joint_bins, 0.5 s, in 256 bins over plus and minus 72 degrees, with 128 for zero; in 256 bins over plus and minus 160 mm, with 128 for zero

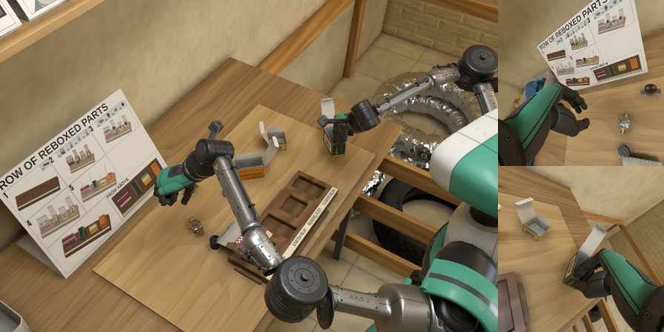R joints 132 54 -116 122 71 -95 113, 488 -235 959, 0 1 -100, 65 -76 -1, 0, tips 15 40 124, 24 52 126, 6 53 125, -10 40 59, -21 40 54. L joints 119 36 -97 69 72 -79 59, 691 242 1052, 0 -1 -100, -91 -42 1, 16, tips 15 -31 125, 24 -62 125, 6 -62 125, -10 -40 66, -21 -39 60. Torso joints 198. Base. Camera 119 802 2009, 37 -57 -73, -83 -55 0

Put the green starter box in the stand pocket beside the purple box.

126 122 131 127 130 126 133 0 128 128 128 128 128 128 128 128 128 127 129 126 127 130 126 128 128 128 128 128 128 128 43 128 128 128 128 128 128 128 128 128 128 128 128 128 128 128 128 128 128 128
